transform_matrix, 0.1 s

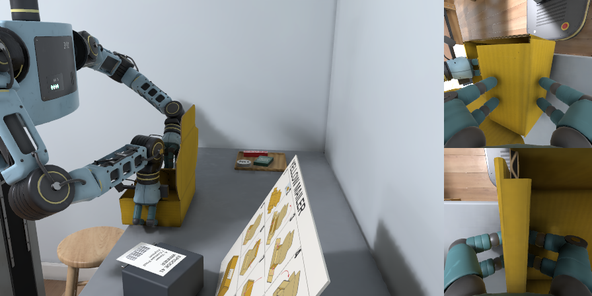R 323 -8 -5, -2 0 -100, 4 100 0, 3, tips 19 -10 107, 19 9 106, -19 9 105, -19 -10 105. L 334 213 71, -3 -67 -74, 4 74 -67, 60, tips 19 38 120, 19 -38 120, -19 -38 120, -19 38 120. Base. Camera 563 -949 501, -4 96 -28, 100 5 0
right matrix: -0.999 0.044 -0.022 0.323 0.044 0.999 0.000 -0.008 0.022 -0.001 -1.000 -0.005; gripper: 0.003; thumb: 0.019 -0.010 0.107; index: 0.019 0.009 0.106; middle: -0.019 0.009 0.105; ring: -0.019 -0.010 0.105
left matrix: -0.999 0.037 -0.032 0.334 0.049 0.738 -0.673 0.213 -0.002 -0.674 -0.739 0.071; gripper: 0.060; thumb: 0.019 0.038 0.120; index: 0.019 -0.038 0.120; middle: -0.019 -0.038 0.120; ring: -0.019 0.038 0.120
base: 0.000 0.000 0.000

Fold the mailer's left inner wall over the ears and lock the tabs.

right matrix: -0.999 0.044 -0.028 0.322 0.044 0.999 -0.002 -0.008 0.028 -0.003 -1.000 -0.009; gripper: 0.000; thumb: 0.019 -0.003 0.101; index: 0.019 -0.001 0.097; middle: -0.019 -0.001 0.097; ring: -0.019 0.001 0.096
left matrix: -0.999 0.041 -0.028 0.334 0.049 0.782 -0.622 0.212 -0.003 -0.623 -0.783 0.065; gripper: 0.038; thumb: 0.019 0.026 0.110; index: 0.019 -0.025 0.110; middle: -0.019 -0.025 0.110; ring: -0.019 0.025 0.110
